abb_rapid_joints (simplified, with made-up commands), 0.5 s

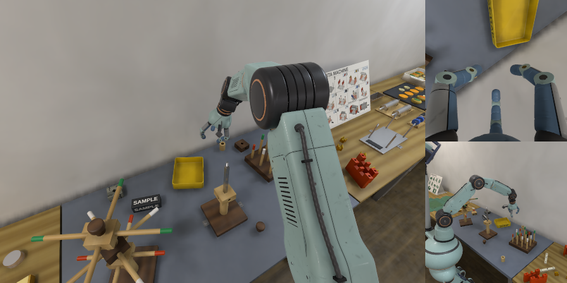R joints 18 37 78 24 47 -60, 621 -140 174, 30 17 -94, 84 42 34, 58, tips 0 -37 147, 32 19 147, -32 18 147. Torso joints 273. Base. Head -29 42. Camera 46 170 730, 65 -35 -67, -48 -88 0
MoveAbsJ [18.4,36.6,77.7,24.2,47.0,-60.0], v10, fine, tool0;
g_MoveTo 58.0;
Set_thumb [0.0,-36.9,146.9];
Set_index [32.0,18.9,146.8];
Set_middle [-32.2,18.2,146.8];
Set_torso [273.3];
Set_base [0.0,0.0,0.0];
Set_head [-28.6,42.3];

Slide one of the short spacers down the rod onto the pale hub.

MoveAbsJ [21.1,45.5,70.4,20.1,38.8,-41.2], v200, fine, tool0;
g_MoveTo 57.9;
Set_thumb [0.0,-37.0,147.1];
Set_index [31.8,18.9,146.8];
Set_middle [-32.2,18.1,146.8];
Set_base [0.0,0.1,0.0];
Set_head [-28.4,42.3];
